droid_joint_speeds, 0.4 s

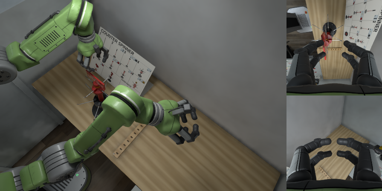R joints 30 11 87 47 123 113 -112, 549 -568 1400, 47 -67 -58, -82 -57 0, 11, tips 19 -14 130, 18 14 130, -18 14 131, -18 -14 131. L joints -30 67 28 21 118 152 -42, 617 -118 1265, 2 -4 -100, 99 -16 3, 50, tips 19 31 147, 18 -35 147, -18 -32 147, -18 31 147. Torso joints 842. Base. Camera 306 -496 1938, 40 17 -90, 54 -84 8

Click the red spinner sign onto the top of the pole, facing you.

[0.01, -0.01, 0.01, 0.01, 0.01, 0.00, -0.01, 0.91, 0.000, 0.000, 0.000, 0.000, 0.000, 0.000, 0.000, 0.000, 0.000, 0.000, 0.000, 0.000, 0.34, -0.64, 0.91, -0.15, -0.17, 0.24, -0.54, 0.52, 0.000, 0.002, -0.001, 0.000, 0.000, 0.000, 0.000, 0.000, 0.000, 0.000, 0.000, 0.000, 0.000, 0.000, 0.000, 0.000]
